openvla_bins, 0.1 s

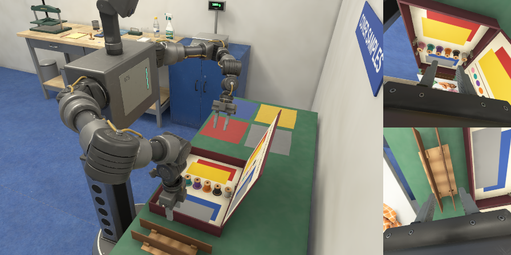R -63 293 949, -1 83 56, 40 -51 76, 49. L 136 -3 1296, -21 97 6, 92 22 -33, 40. Base. Camera 1752, 0 -83 -56

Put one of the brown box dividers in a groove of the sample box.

127 135 134 128 128 128 97 128 128 128 128 128 128 92 128 128 128
